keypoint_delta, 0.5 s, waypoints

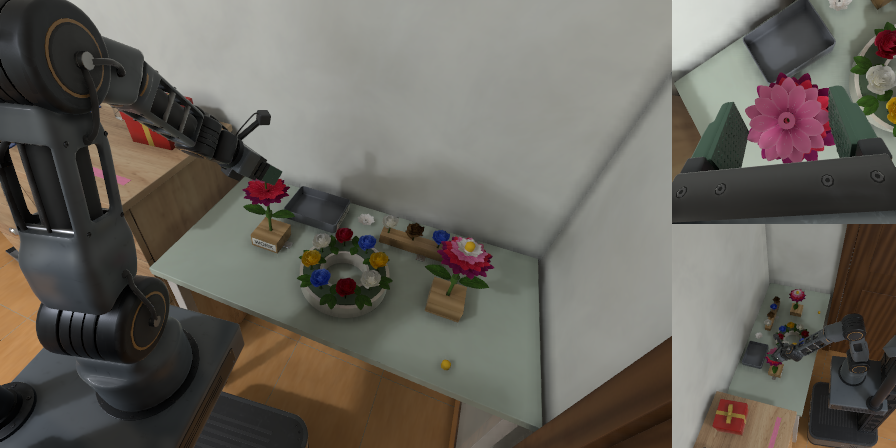R -148 477 681, 50 71 50, 70 0 -71, 73. Camera 720, 3 69 72, 100 -5 0

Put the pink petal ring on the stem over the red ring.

R501509500504499497497499503
